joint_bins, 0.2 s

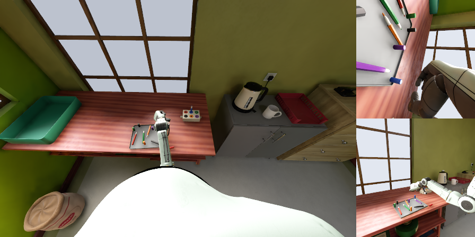R joints 7 9 98 -3 -49 -63, 708 -112 890, 45 -63 -63, 79 61 -5, 8, tips 22 37 128, 24 76 130, 7 52 88, -14 48 79. Torso joints 676. Camera 101 -23 1650, 59 -19 -79, -30 -95 0

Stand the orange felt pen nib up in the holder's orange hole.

126 128 133 159 111 110 14 128 127 129 128 129 129 128 128 130 129 128 130 128
